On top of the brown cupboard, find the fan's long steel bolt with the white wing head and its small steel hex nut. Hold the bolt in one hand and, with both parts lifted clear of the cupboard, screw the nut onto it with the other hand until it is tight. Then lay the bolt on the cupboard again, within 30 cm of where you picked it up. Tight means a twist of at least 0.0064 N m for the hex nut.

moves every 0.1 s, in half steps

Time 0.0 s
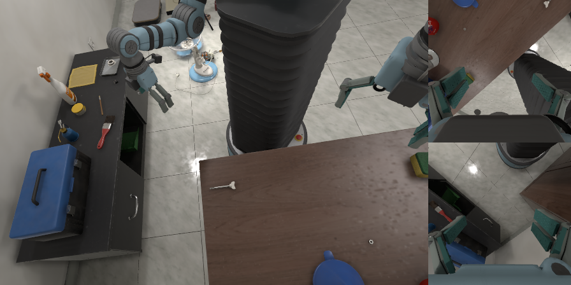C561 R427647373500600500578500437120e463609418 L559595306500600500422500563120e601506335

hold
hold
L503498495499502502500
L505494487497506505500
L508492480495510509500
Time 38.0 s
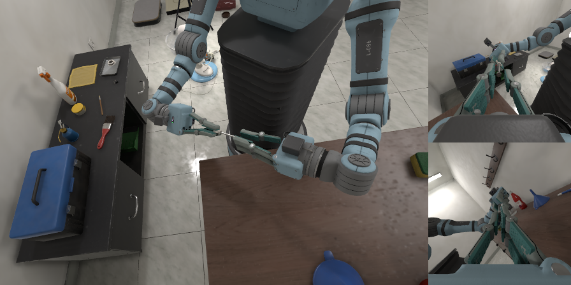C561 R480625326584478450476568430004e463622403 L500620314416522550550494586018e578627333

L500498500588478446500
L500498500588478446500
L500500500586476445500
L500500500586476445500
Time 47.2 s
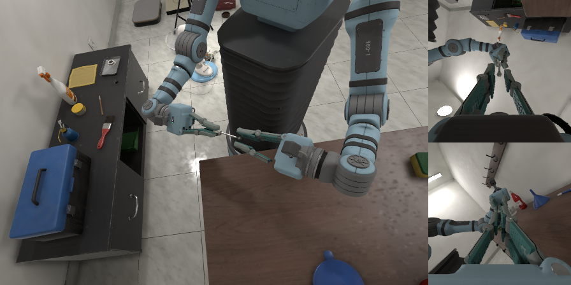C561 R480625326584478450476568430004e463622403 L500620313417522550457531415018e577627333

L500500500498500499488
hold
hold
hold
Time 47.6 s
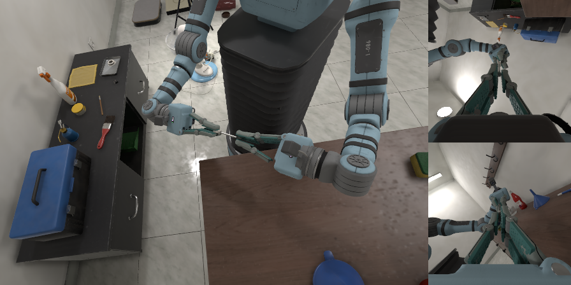C561 R480625326584478450476568430004e463622403 L500620313417523550457530415006e577627333

L500500500495502504500
L500498500463510524500
L500498500430520545500
L499498502415524551500
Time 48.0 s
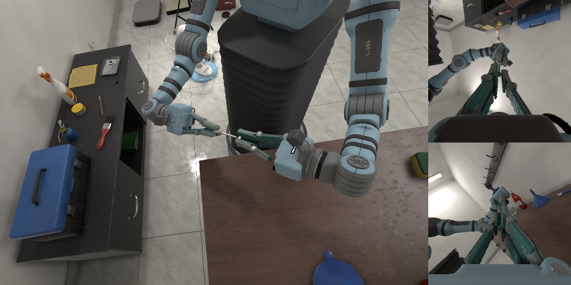C561 R480625326584478450476568430004e463622403 L500620313417522550448498415006e577627333

L499498502415522553500
L499498502414524555500
L502498501412524554500
L502498501412524554500
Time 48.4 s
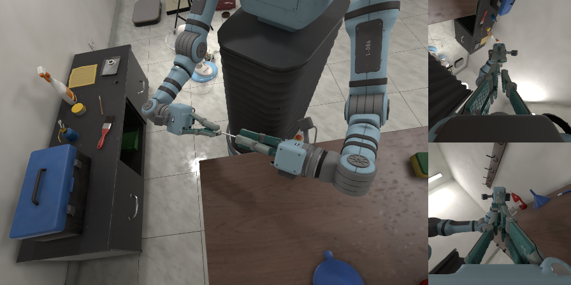C561 R480625326584478450476568430004e463622403 L500620313417523550453422458006e577627333

L501500503411524556500
L499500502414524555500
L500500500415524553500
L502500501412524554500
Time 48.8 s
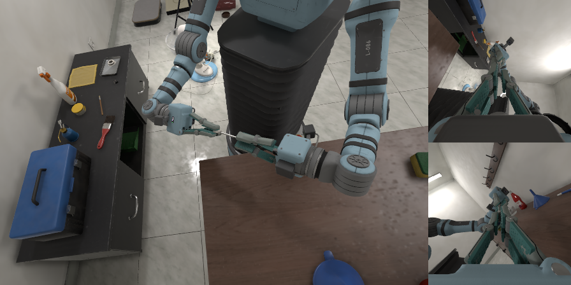C561 R480625326583478450476568431004e463622404 L500620313417522551489404524006e577627333

L501500503411524556500
L501500503411524556500
L502500501412524554500
L500500500412524554500
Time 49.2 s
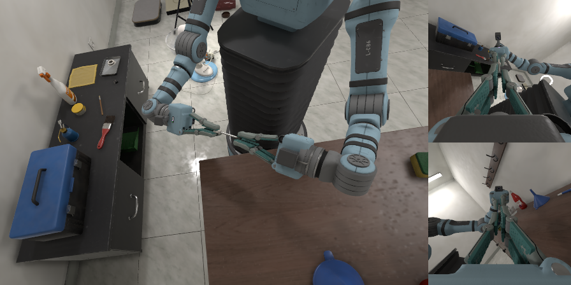C561 R480625326584478450476568430004e463622403 L500620314417522551532444577006e577627333

L500500500412524554500
L499500502412524554500
L502500501412524554500
L500502500414524555500
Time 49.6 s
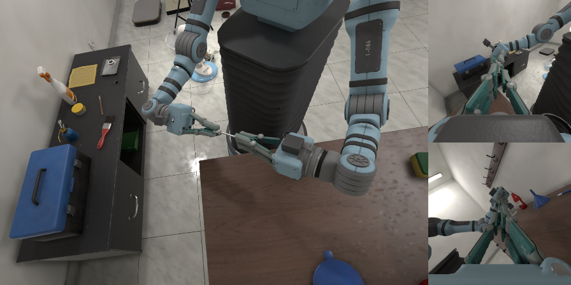C561 R480625326584478450476568430004e463622403 L500620314417523551555519581006e577627333

L500502500414522555500
L500500500414522555500
L500500500412524554500
L500500500412524554500
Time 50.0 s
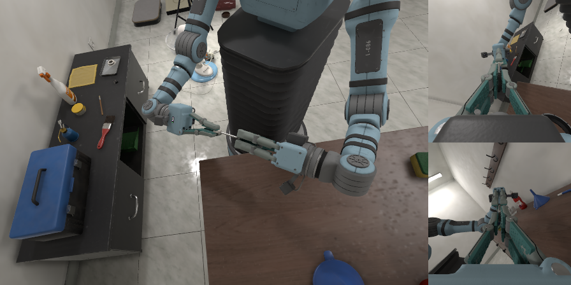C561 R480625326584478450476568430004e463622403 L500620314417523551544582536006e577627333

L500500500412524554500
L498500499412524554500
L498500499421522549500
L500500500451514531500
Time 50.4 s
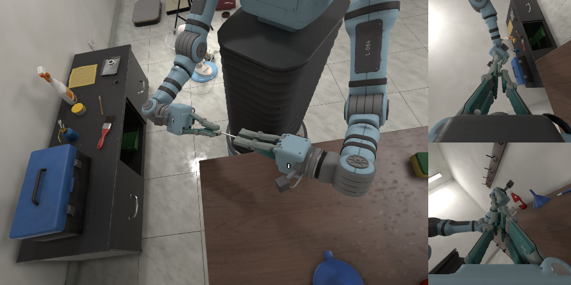C561 R480625326584478450476568430004e463622404 L500620313417523551513597478006e577627333

L500500500483504511500
hold
hold
L500500500501500498512
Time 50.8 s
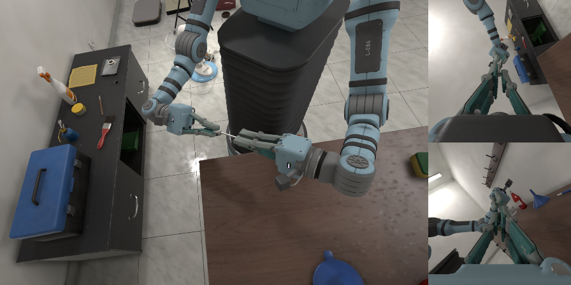C561 R480625326584478450476568431004e463622403 L500620313417523550508595471006e577627333

hold
hold
hold
L501498503506498496500
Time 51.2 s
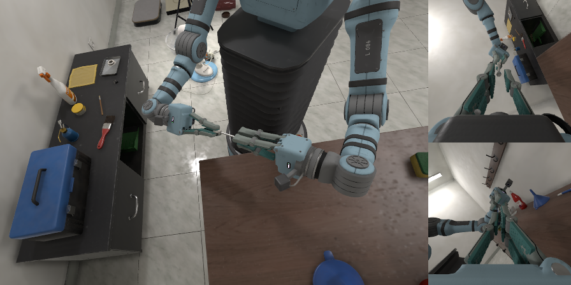C561 R480625326584478450476568430004e463622403 L500620313417523550509595471018e577627333

L501498503536490478500
L502500501569480457500
L502500501585476449500
L499500502587476448500
